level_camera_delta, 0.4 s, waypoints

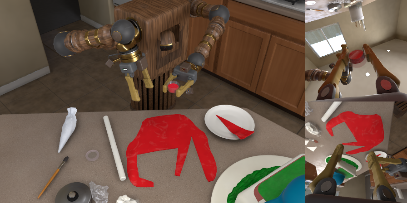R -43 602 759, 24 96 -16, 53 0 85, 66. L 63 635 803, -50 0 -87, 87 0 -50, 36. Camera 845, -1 65 76, 100 1 0

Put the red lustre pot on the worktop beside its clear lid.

R590471539497496494500 L500500500500500500490
